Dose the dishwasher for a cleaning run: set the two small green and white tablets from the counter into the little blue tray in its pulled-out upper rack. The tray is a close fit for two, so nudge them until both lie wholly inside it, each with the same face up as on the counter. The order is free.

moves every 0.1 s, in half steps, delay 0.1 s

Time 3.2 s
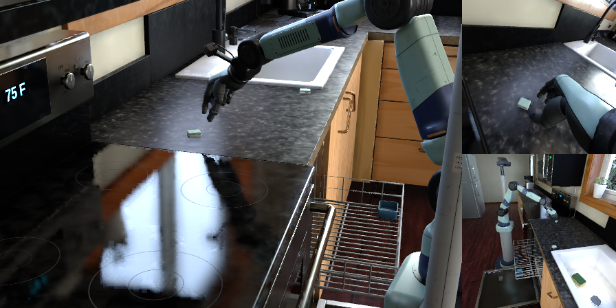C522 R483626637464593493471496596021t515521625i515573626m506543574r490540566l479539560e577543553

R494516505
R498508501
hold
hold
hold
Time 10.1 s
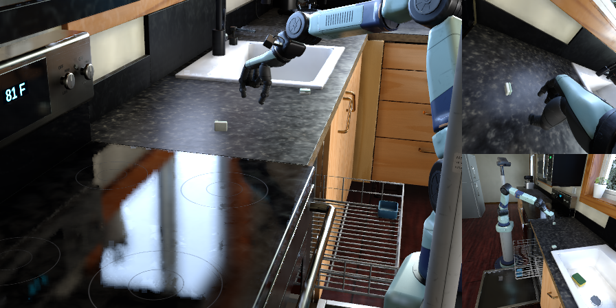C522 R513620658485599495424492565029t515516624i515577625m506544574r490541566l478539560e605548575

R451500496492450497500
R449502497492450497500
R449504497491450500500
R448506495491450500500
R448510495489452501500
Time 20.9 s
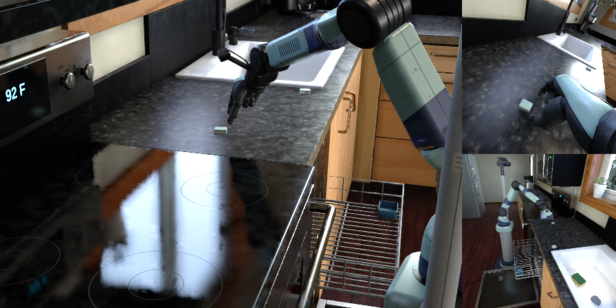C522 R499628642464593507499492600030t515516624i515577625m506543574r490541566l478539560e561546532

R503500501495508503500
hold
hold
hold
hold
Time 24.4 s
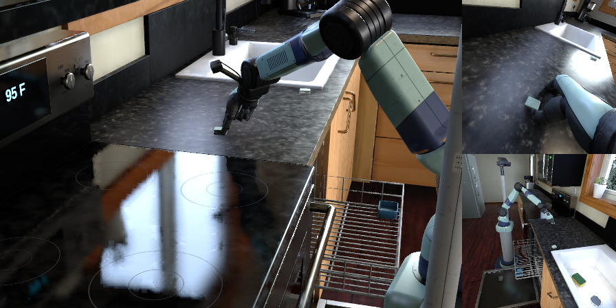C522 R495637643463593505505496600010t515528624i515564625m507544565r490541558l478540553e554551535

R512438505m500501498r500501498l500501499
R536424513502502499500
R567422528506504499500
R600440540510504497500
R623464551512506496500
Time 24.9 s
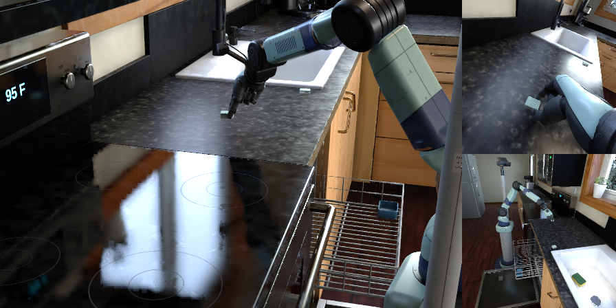C522 R501625645463593508506494600011t515528624i515564625m507545563r490542556l478541551e559547533

R633484552511506494500
R637496555512506494500
R638498557511506492500
R638500557512508489500
R640500556511508487500
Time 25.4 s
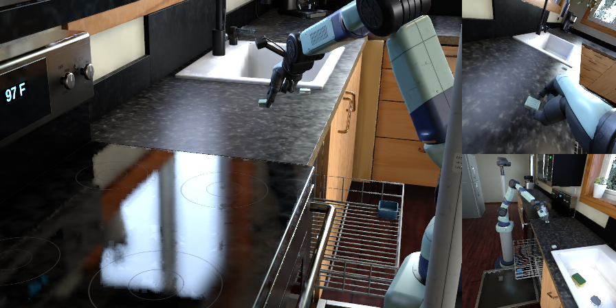C522 R528622657467593516510486599011t515528624i515564625m507545563r490542556l478541551e571541536

R637500555510508486500
R638500557510508484500
R638500557509508482500
R638500557507508483500
R638500557504508482500
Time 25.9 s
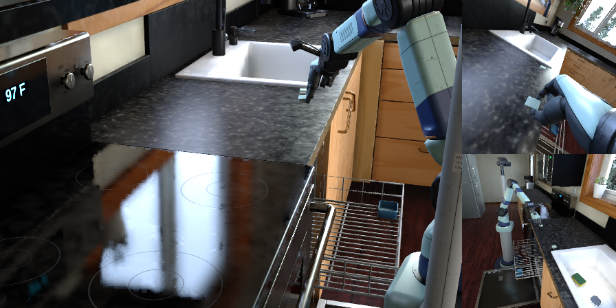C522 R555622668478595524513478597011t515528624i515564625m507545563r490542556l478541551e578539542

R637498559503510480500
R637500559501510479500
R634502559500508478500
R637504559498508479500e521514557
R634512559495508478500e519520562
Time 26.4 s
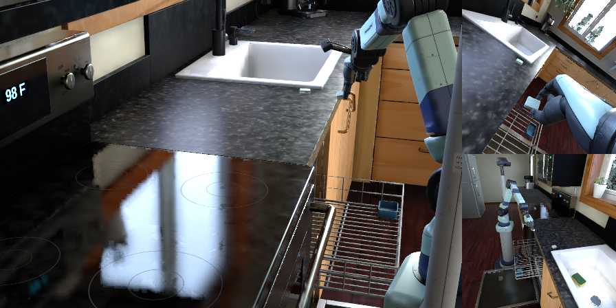C522 R583622680492596526516475596011t515528624i515564625m507545563r490542556l478541551e584540551

R634524559492508480500e519526571
R629540557490508480500
R622558556488508481500
R610580551485508481500
R595600548485508483500
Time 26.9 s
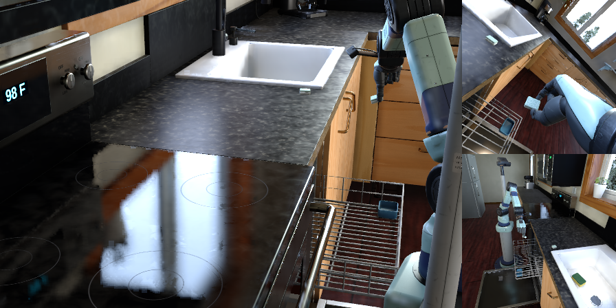C522 R609628691507598520518479596011t515528624i515564625m507545563r490542556l478541551e588545565

R577618539481508485500
R559630535479508486500
R541640526477506487500
R524646519478506489500
R514650513477506490500
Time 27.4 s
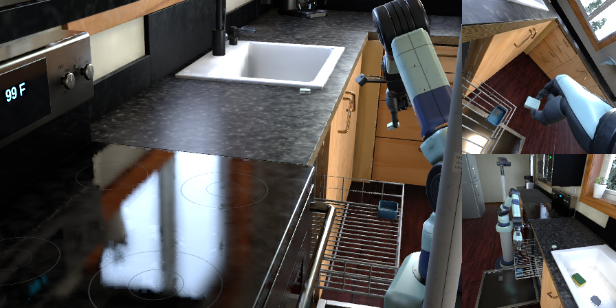C522 R623653698518598505521491597011t515528624i515564625m507545563r490542556l478541551e588559584

R504652512477508491500
R501652511475508491500
R498652510476506492500
R497648508476506492500e481620559
R499640507478506493500e488618551
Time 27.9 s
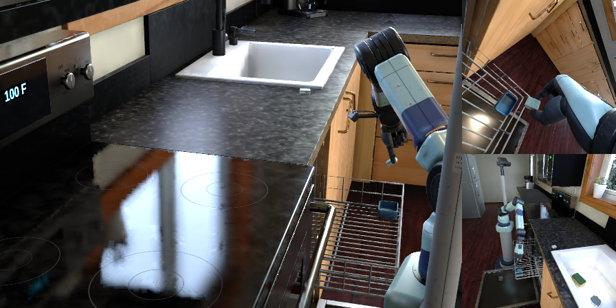C522 R624683699524596488525506597011t515528624i515564625m507545563r490542556l478541551e583579598

R498620505484504495500e492602540
R500594504e497578529
R499564503
R500538500
R500520500500500500500
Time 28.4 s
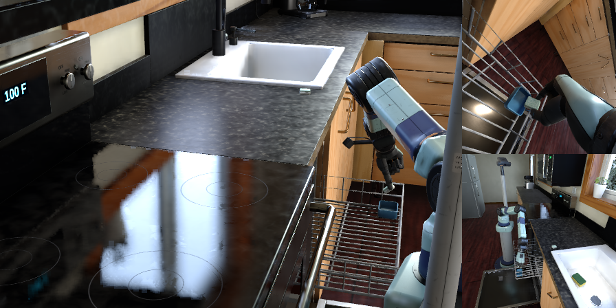C522 R624703700526594479528514595011t515528624i515564625m507545563r490542556l478541551e582598606

hold
hold
hold
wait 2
R500504500
R499508498
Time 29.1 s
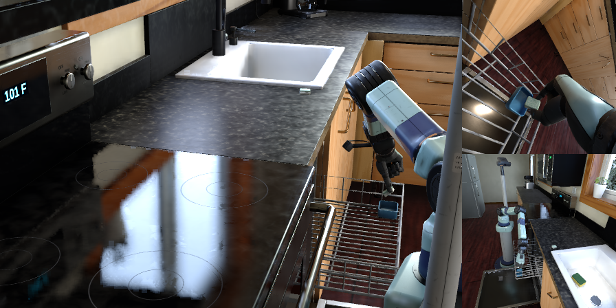C522 R624705700526594479528514595011t515528624i515564625m507545563r490542556l478541551e582600607

R498518496
R495528496
R495538496501502502500
R494546497
R495548498
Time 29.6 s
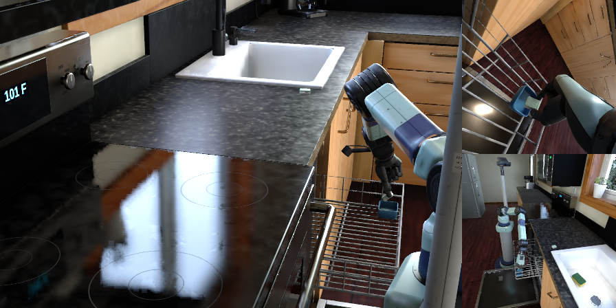C522 R624709699525594479528514595011t515528624i515564625m507545563r490542556l478541551e581602607

R495550498
R496544500
R496534502
R498524501
Rt501509498i501492498r500501500
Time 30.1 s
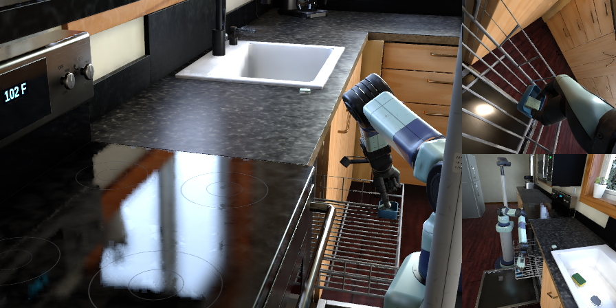C522 R623718699525595479528514595011t514528624i515564625m507545563r490542556l478541551e581609609

Rt500503499i500497499
R500502500t500499500i500501500r500499500
Rt500497500i500503500r500499500
Rt500495500i500504500
Rt500491500i500508500m500499505r500500503l500499501
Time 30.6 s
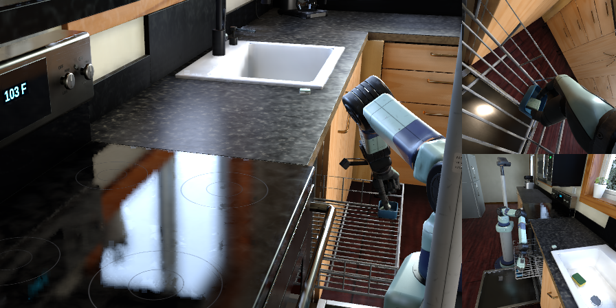C522 R623719699525595479528513595014t514527624i515567626m507545563r490542556l478541551e581610609

Rt501490500i500506500m500498507r500499503l501498506
Rt501494500i500503500m500499509r500499507
Rt501500500l500499502
Rt500502500m500501504r499500503l500500502
Rr499500502
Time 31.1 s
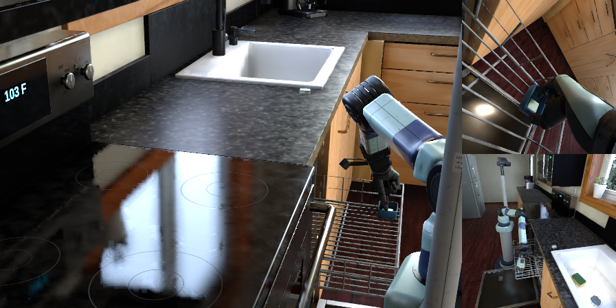C522 R623719699525595479528514595024t515519624i515573626m507543572r491540563l478539556e581610609

Rr500500502
Rt500501500r500500502l500500502
Rm499500501
Rr500500501
R498494501m500500501
R497484499l501500500
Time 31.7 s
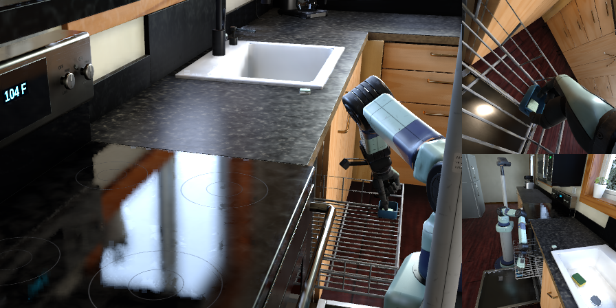C522 R623719699525595479528514595022t515521624i515573626m506544574r490540566l478539559e581610609

R497462499
R496436497
R494406497503500501500
R491378496508498503500
R489358497518496504500
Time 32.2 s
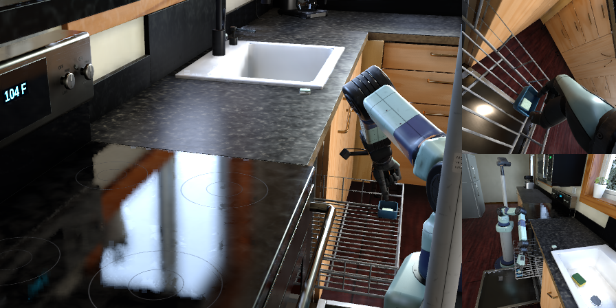C522 R622709699525595480528513595022t515521624i515573626m506544574r490540566l479539559e580603607

R490348498528492506500
R491346500534490509500
R493346504538490512500
R494346505537490515500
R493346508536490517500
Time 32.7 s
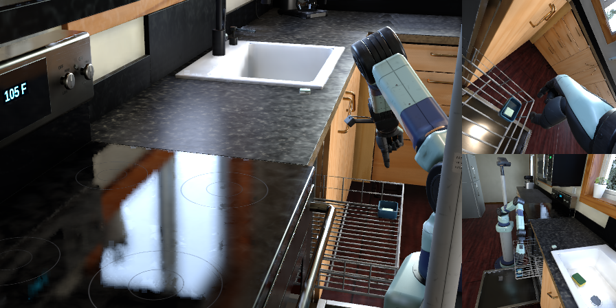C522 R620679700520598501523495597022t515521624i515573626m506544574r490540566l479539559e581579597

R494346510534488518500
R491348514532488522500
R487350518528488524500
R477352525524488528500
R464358535520488530500
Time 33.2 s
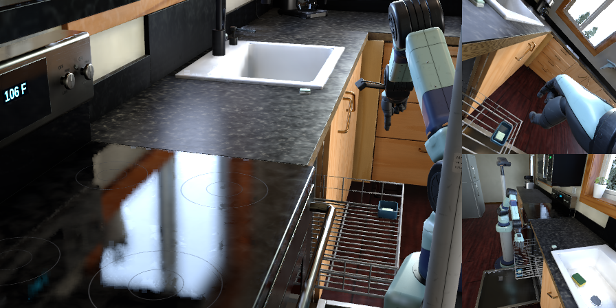C522 R617649703505597523518476595022t515521624i515573626m506544574r490540566l479539559e596558585

R449368545515488533500
R433386557511486535500
R416406568506486537500e541516522
R403434578502486539500e525538543
R390462584498486539500
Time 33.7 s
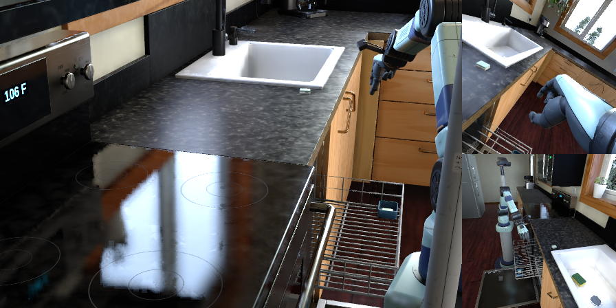C522 R605625714481593531515471595022t515521624i515573626m506544574r490540566l479539559e611552581

R383486588495486539500
R380500590493486538500
R382510586489486535500
R390518582487486532500
R407524569489490526500
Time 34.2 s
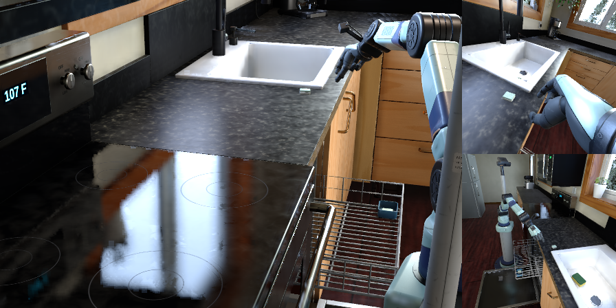C522 R581623731455586524513480597022t515521624i515573626m506544574r490540566l479539559e610568596

R430528552491492518500
R454526533495496512500
R478520518
R490514507
hold
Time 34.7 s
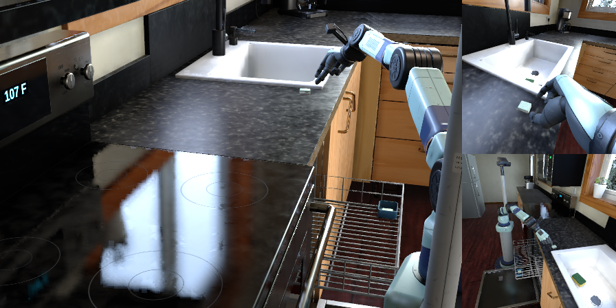C522 R569627739446582517510486599022t515521624i515573626m506544574r490540566l479539559e606589608

R498504501
hold
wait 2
R498504501
R494508501
R488516504
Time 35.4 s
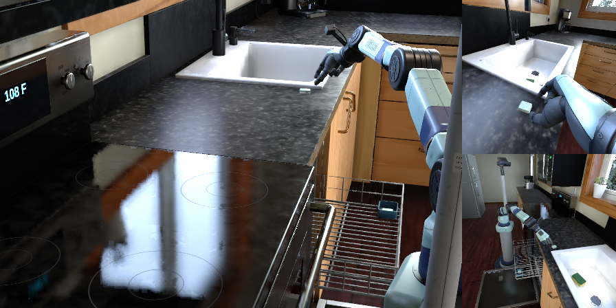C522 R568628739446582517510486599022t515521624i515573626m506544574r490540566l479539559e605589608

R482524505
R478534509
R475538508i500499500
R478538509500502500500t500504500i501494499m500500499r500500499
R481532507t500502500i500498500m499500500r500499500
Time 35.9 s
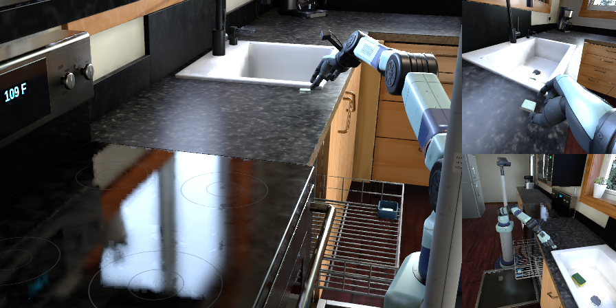C522 R565633740446582517510486599022t515521624i515573626m506544574r490540566l479539559e604593609

R488520506t500503499i500496499m500500499r500500499
R491512505t499500500i499501500m500500501r500500501
hold
R498502501t500499501
hold
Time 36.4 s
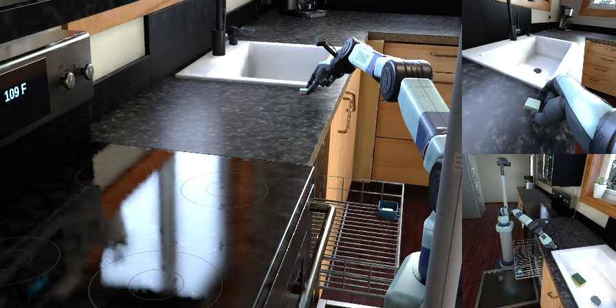C522 R562637742446582517511486598018t515523624i515570625m506543574r490540566l479539559e602597610

Rt500505500i500496500
hold
Rt500505500i500496500
Rt500504500i500496500
Rt500504500i500495500
Rt500503499i500497499m500500499r500500499
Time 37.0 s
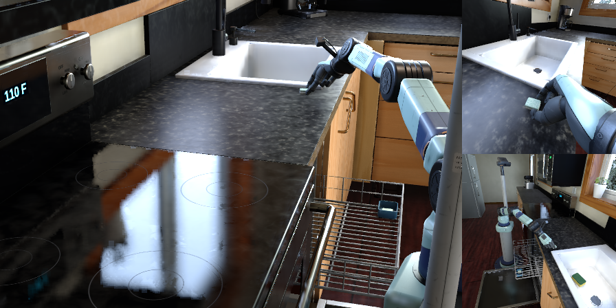C522 R562637742446582517511486598012t515528625i515567626m506543575r490540566l479539559e602597610

Rt500507498i501493498m500500497r500500498l500500499
Rt501511497i502489497r500500497l500500497
Ri502490497m500500497r500500497
Rt501512497i501489497m500500497r500500497l501500497
Rm500500497r500500497
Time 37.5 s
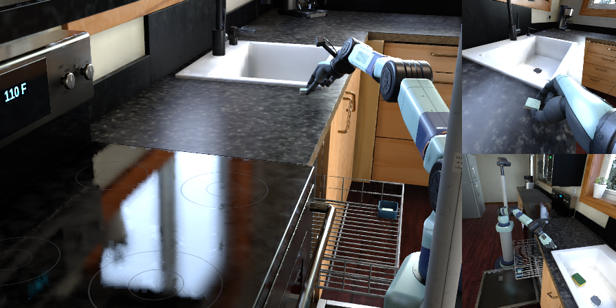C522 R562637742446582517511486598010t515529624i516565625m506544571r490540563l479539557e602597610

Rm500500497r500500497l501501498
hold
Rm500500497r500500497l500500498
hold
R500496500m500500497r500501497l500500498
R500486500
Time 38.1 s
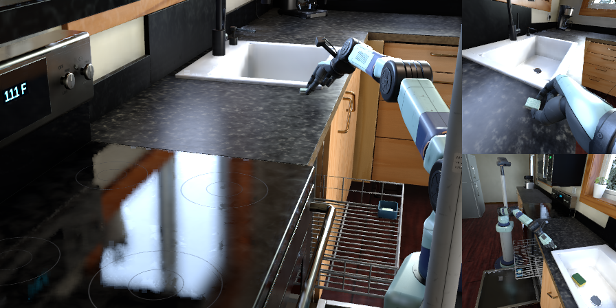C522 R562637742446582517511486598010t515529624i515565625m507544566r490540558l479540553e602597610

R504466498502500499500m500501498l500501499
R508440494503500496500
R527422482504502491500m500501498r499501499l500501499
R555418462508506485500
R580434442509508477500
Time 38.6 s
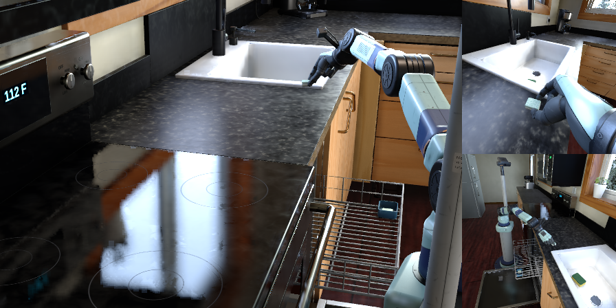C522 R564628740448583519511485598011t515529624i515565625m507545563r490541556l478541551e602593609

R602458427510510472500r500502499l500501500
R610482420509510470500
R617494417508510469500
R615502418507510467500
R615508418507510465500
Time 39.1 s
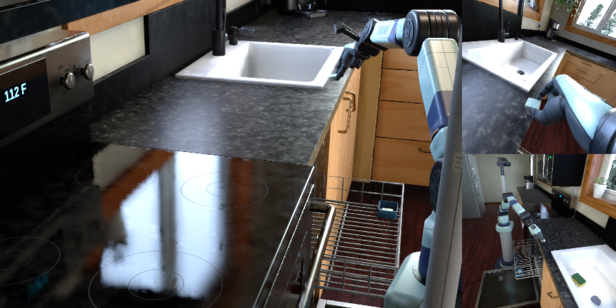C522 R585622727465590528514475596011t515529624i515565625m507545562r490543556l478542551e607566594

R614518420505510466500
R612532421504508464500
R606548427502508465500
R598568433500508466500
R588586443499510469500
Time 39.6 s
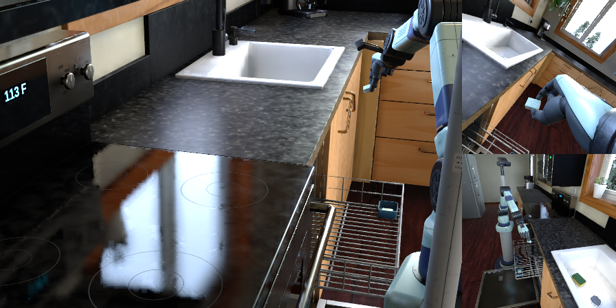C522 R608627711489594533513469594011t515529624i515565625m507545562r490543556l478542551e610552580

R574606452499510471500
R558620463499510471500
R542632473498508474500
R527638483495508478500
R516640492494506480500
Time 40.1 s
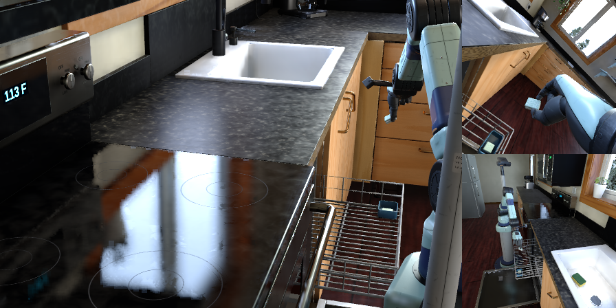C522 R622649703510594532513467594011t515529624i515565625m507545562r490543556l478542551e604554582

R506644499493506483500
R499644503493506486500
R498644505494506488500
R497644506492506489500
R498640505491506491500
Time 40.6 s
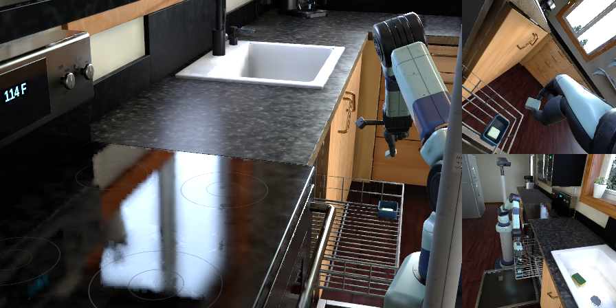C522 R624677703521594527513470595011t515529624i515565625m507545562r490543556l478542551e591570594

R497632506492506493500
R498614505493504495500
R497590504
R501562502
R500536500e504524512
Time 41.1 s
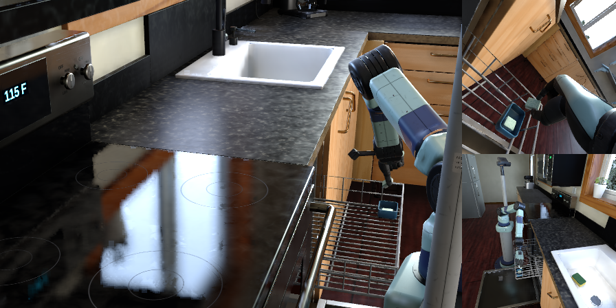C522 R624701704525594521515474596011t515529624i515565625m507545562r490543556l478542551e582590603

R500520500
hold
hold
hold
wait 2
R500502500
